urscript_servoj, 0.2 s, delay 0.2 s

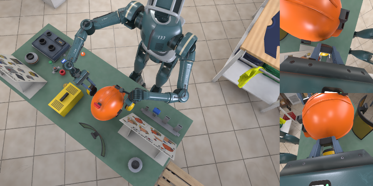R joints 82 39 -94 56 -35 71 -88, 584 -168 247, -3 81 -58, 100 2 -2, 35. L joints 65 28 -54 89 -100 95 -37, 509 85 262, 0 -37 -93, -100 -1 0, 35. Torso joints 462. Base. Camera 848 356 1466, -33 -18 -93, -59 81 5
servoj([1.4386, 0.6787, -1.6332, 0.9852, -0.6075, 1.2409, -1.5353]) # right
rq_move(173) # right
servoj([1.1431, 0.4951, -0.9392, 1.5535, -1.7422, 1.6586, -0.6515]) # left
rq_move(174) # left
set_torso([0.462])
set_base([0.000, 0.000, 0.0000])

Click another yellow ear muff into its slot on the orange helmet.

servoj([1.3943, 0.5755, -1.6220, 0.8671, -0.6130, 1.2293, -1.5691]) # right
rq_move(254) # right
rq_move(255) # left
set_base([0.000, 0.000, -0.0001])
